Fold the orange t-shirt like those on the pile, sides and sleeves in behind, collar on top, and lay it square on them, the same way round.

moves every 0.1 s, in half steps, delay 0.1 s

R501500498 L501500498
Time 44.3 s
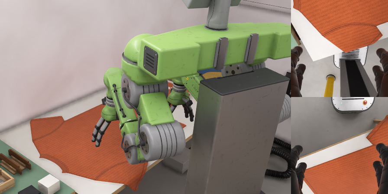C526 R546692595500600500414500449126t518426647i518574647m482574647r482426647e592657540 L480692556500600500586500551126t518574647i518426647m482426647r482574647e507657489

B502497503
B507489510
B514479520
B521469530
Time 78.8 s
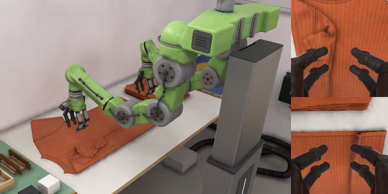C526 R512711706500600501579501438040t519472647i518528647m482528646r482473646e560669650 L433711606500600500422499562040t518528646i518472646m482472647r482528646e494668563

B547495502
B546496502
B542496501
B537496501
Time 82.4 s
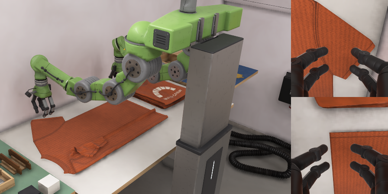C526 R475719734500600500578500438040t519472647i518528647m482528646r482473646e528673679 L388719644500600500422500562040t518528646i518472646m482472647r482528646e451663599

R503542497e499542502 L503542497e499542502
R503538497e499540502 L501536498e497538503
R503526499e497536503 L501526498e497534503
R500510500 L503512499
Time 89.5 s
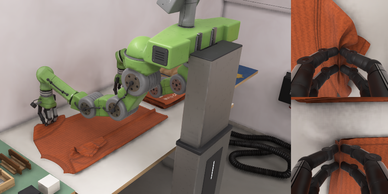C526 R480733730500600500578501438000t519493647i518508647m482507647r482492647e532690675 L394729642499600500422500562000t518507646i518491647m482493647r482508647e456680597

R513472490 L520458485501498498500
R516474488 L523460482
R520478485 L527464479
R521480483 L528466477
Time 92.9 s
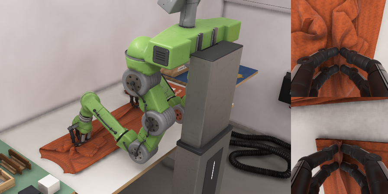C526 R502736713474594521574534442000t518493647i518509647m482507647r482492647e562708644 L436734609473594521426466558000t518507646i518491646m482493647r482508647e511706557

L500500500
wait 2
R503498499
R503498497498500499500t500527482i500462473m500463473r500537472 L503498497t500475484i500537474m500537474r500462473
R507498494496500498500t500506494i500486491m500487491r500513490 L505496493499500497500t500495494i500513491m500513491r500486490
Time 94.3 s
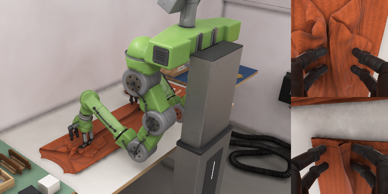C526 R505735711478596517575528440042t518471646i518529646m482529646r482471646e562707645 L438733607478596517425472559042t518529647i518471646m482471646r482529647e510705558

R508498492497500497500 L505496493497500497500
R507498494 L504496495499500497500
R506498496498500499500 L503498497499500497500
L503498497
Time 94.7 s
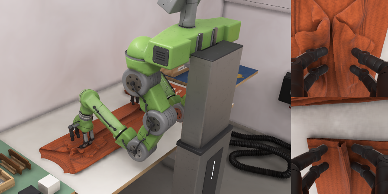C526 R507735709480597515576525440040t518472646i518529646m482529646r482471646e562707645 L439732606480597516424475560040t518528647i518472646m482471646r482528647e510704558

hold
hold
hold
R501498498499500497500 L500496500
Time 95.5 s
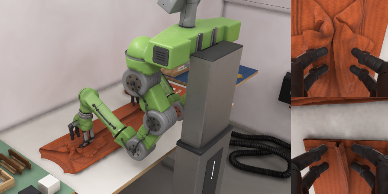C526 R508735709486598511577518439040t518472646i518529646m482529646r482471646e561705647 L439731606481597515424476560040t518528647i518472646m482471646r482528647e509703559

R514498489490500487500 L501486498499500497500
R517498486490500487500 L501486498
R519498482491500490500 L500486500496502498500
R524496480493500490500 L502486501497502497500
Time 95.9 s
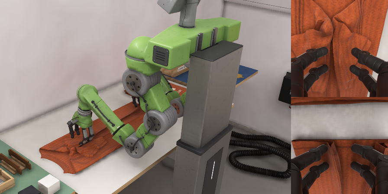C526 R511735706495600504578506438040t518472646i518529646m482529646r482471646e559702648 L439728606483598513423479561040t518528647i518472646m482471646r482528647e507701560

R526492481495500491500t500501500i500499500m500499500r500502500 L500486500
R520480485499500497500t500506499i500491498m500491498r500509498 L500486500499500497500
R510468491501500503500t500500501i500499500m500499500r500501500 L500486500
R506464496502500505500t500503499i500495499m500495499r500505499 L501488498498500499500
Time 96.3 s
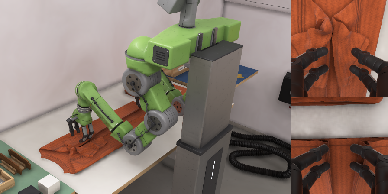C526 R516732702499600502578502438034t518475646i518525645m482525645r482475645e561698646 L439725607486598512423481562040t518528647i518472646m482471646r482528647e505699562

R503466497503500503500t500497500i500504501m500504501r500496501e503492497 L501492498e499484502
R501478498t500498500m500503501 L500496500498500499500
Rt500497501r500496501
hold
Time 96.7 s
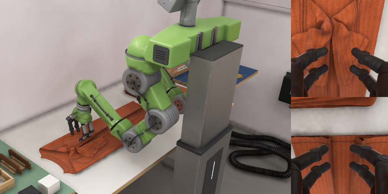C526 R516726702497600503578505438038t518473646i518527646m482527646r482474646e562695645 L438724607486598511423483562040t518528647i518472646m482471646r482528647e504696562

L503498499
R503498499
R503490499e501490498 L503490499e500492500
R501476498e501476498 L501476498e500478500
R501462498e500462500 L501460498e500462500
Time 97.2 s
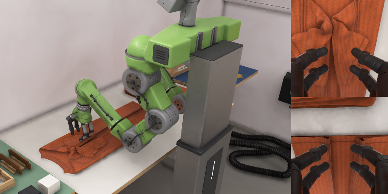C526 R516726702497600503578505438039t518472647i518528646m482528646r482472646e562694645 L438723607486598511423483562040t518528647i518472646m482471646r482528647e504696562

R503450499e500452500 L501450498e500454500
R503442499e500446500 L501442498e497448501
R501446498e500450500 L501448498e499450502
R501454498e500456500 L503454499e500454500
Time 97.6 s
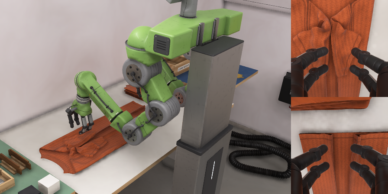C526 R516715702497600503578505438039t518472647i518528646m482528646r482472646e562684645 L438712607486598511423483562040t518528647i518472646m482471646r482528647e504686562

R501456498e500458500 L503456499e500458500
R503458499e500460500 L501458498e500458500
R503460499e500462500 L501462498e501460498
R501468498e500468500 L503470499e503466499
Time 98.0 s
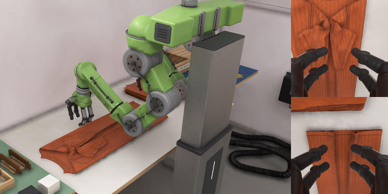C526 R516706702497600503578505438039t518472647i518528646m482528646r482472646e562674645 L438702607486598511423483562040t518528647i518472646m482471646r482528647e504676562

R501482498e503482499 L503484499e503478497
Le501494498
hold
Re503500499 Le500500500
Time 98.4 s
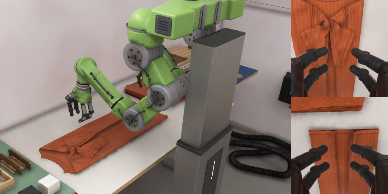C526 R516701702497600503578505438039t518472647i518528646m482528646r482472646e562670645 L438699607486598511423483562040t518528647i518472646m482471646r482528647e505671562

hold
hold
B499496504
B496488514
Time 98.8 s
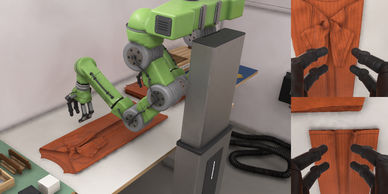C526 R516701702497600503578505438039t518472647i518528646m482528646r482472646e562670645 L438699607486598511423483562040t518528647i518472646m482471646r482528647e504671562

B492477527
B489467539
B486457549
R508500506499500502500 L509494504 B484450557
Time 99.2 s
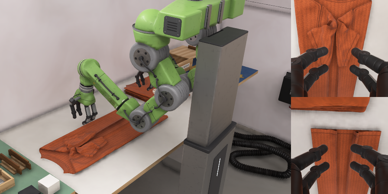C526 R514701704497600503583505444039t518472647i518528646m482528646r482472646e566670651 L444699603486599510419483556040t518528647i518472646m482471646r482528647e515671564

B483444563
B482441567
B482440570
B482440570
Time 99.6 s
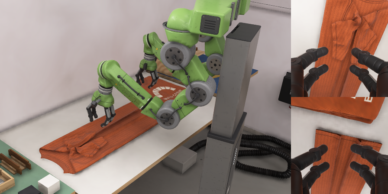C526 R514701710495600502592505460039t518472647i518528646m482528646r482472646e573670667 L465698598484598507410482540040t518528647i518472646m482471646r482528647e540671572

B483443566
B484448560
R501500498 B486454553
B488462544
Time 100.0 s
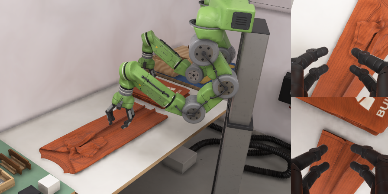C526 R511701716495600501598505480039t518472647i518528646m482528646r482472646e578670686 L485698596483598503404482521040t518528647i518472646m482471646r482528647e564671585

B491472533
B494483521
B497493508
hold
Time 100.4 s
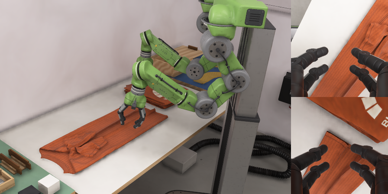C526 R509701719495600500599505490039t518472647i518528646m482528646r482472646e579670695 L496698597482598501402482510040t518528647i518472646m482471646r482528647e576671595

hold
hold
hold
hold
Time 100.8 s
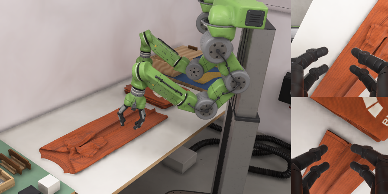C526 R509701718495600501599505490039t518472647i518528646m482528646r482472646e579670696 L496699596483598502402483510040t518528647i518472646m482471646r482528647e576671595

R503502503500496500500 L508498517500496500500
R500502500500492500500 L513500530501492498500
R498504499500488500500 L516504542502488496500e509492500
R498506499501484498500 L520506553501484494500
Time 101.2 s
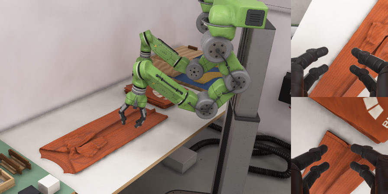C526 R509702719495600501600505493039t518472647i518528646m482528646r482472646e579670696 L497699600483599501402483507040t518528647i518472646m482471646r482528647e576671595

R498510499501480498500 L525508566501480494500
R497512501501478498500 L528508574502478495500
R497514501501478498500 L531510577503478493500
R496514500498478499500 L531514577503476493500
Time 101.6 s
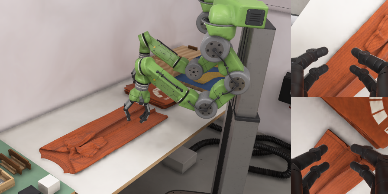C526 R508704719497600501600503508039t518472647i518528646m482528646r482472646e578670696 L502700614487599499401487493040t518528647i518472646m482471646r482528647e577671595

R494514499500478500500 L531514577503476493500
R495516498501476498500 L532516576503478493500
R496518498501476498500 L533518574503478493500
R496516498501478498500 L533518574503476493500
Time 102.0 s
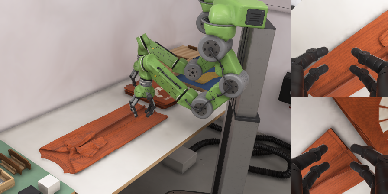C526 R506708719498600500597502525039t518472647i518528646m482528646r482472646e577671696 L509704631493600499403493475040t518528647i518472646m482471646r482528647e575672596

R495516498501478498500 L533518574503476493500
R495520498500476500500 L533518574503478493500
R496520498500478500500 L532520571502478495500
R495518498500478500500 L535522570502478496500
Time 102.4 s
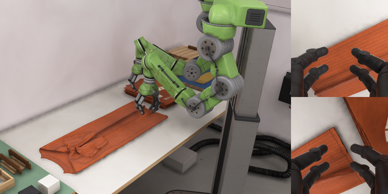C526 R505712719500600500591500542039t518472647i518528646m482528646r482472646e575672697 L516708647498600499409498458040t518528647i518472646m482471646r482528647e571674600

R493520497500478500500 L535524570503478499500
R493524495500476500500 L535528570503478499500
R493526495500476500500 L533530569503476499500
R493526495499478502500 L534532567502476501500
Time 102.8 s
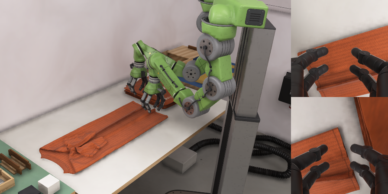C526 R503717718500600500582500557039t518472647i518528646m482528646r482472646e575674697 L524714663500600499418499443040t518528647i518472646m482471646r482528647e568679607

R493526495499478502500 L534534566502478501500
R492526494500478500500 L534534566502478501500
R492524494500480500500 L533532558503480499500
R495520496501482503500 L527528547503484499500
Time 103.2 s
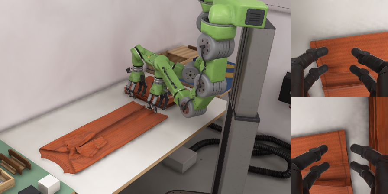C526 R501723717500600500571500570039t518472647i518528646m482528646r482472646e574675697 L531722678500600499429499430040t518528647i518472646m482471646r482528647e567683614

R495516496501486503500 L521522536502486501500
R498512495500490500500 L516516527502490501500
L510508513
R501500498
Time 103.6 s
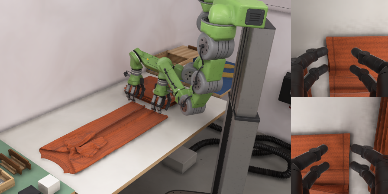C526 R500728717500600500563500578039t518472647i518528646m482528646r482472646e573676697 L536727687500600499437499423040t518528647i518472646m482471646r482528647e566683619

hold
hold
hold
hold
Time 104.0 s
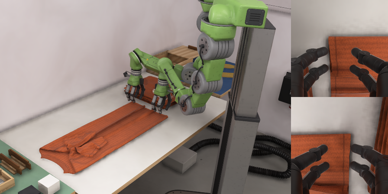C526 R500728717500600500563500578039t518472647i518528646m482528646r482472646e573676697 L536728687500600500437500422040t518528647i518472646m482471646r482528647e567683619

hold
R502500496 L500498496
L500498496500498500500
hold
hold
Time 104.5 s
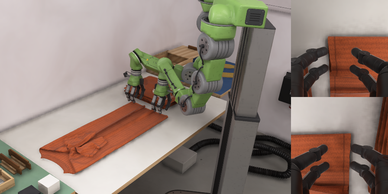C526 R500728717500600500563500578039t518472647i518528646m482528646r482472646e573676697 L536728687500600500438500422040t518528647i518472646m482471646r482528647e566683619

R501504498 L503506499
R500510496 L502514496
R501516494 L500518496
R501518494 L500520496
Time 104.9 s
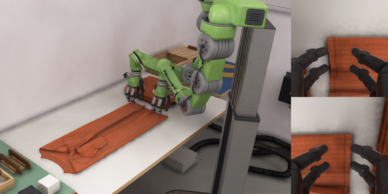C526 R499730716500600500563500578039t518472647i518528646m482528646r482472646e573677697 L536730687500600499438499422040t518528647i518472646m482471646r482528647e567683619

R502518496 L500520496502500501500
R502518496 L500520496
R502518495 L500518496
R500514496 L500514496
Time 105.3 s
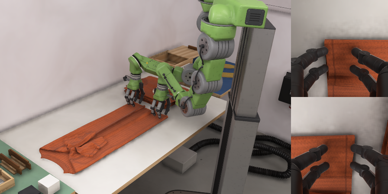C526 R499734716500600500563500578039t518472647i518528646m482528646r482472646e574678696 L536734686500600500438500422040t518528647i518472646m482471646r482528647e567684617

L501508498
L501502498
hold
R503498499502500501500
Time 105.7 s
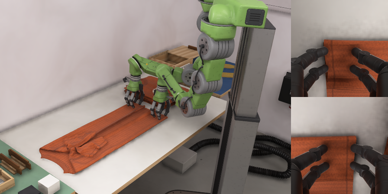C526 R499736715500600500563500578040t518472647i518528646m482528646r482472646e574678696 L535736686500600500437500422040t518528647i518472646m482471646r482528647e567684617

hold
hold
R502502496 L501502498
R501504498
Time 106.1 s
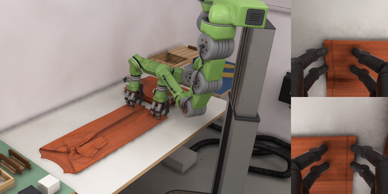C526 R499736715500600500563500578040t518472647i518528646m482528646r482472646e574679696 L535736686500600500438500422040t518528647i518472646m482471646r482528647e567684617

R501506498 L501502498
R501506498 L501502498
R503506499 L501504498
R503506499 Lm500501500
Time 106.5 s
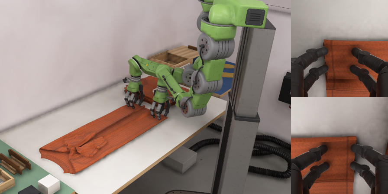C526 R499737715500600500563500578040t518472647i518528646m482528646r482472646e574679696 L535737686500600500438500422040t518528647i518472646m482471646r482528647e567685617

Ri500501501 L501504498
Lm500501501
L501504498
L501506498i500500501m500501501
hold
Rm500501501 Lm500501500
Rr500499501 Li500499501
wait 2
R501504498t500505500i500495500m500495500r500505500 L500506496t500495500i500505500m500506500r500495500
R500504496 L499504493
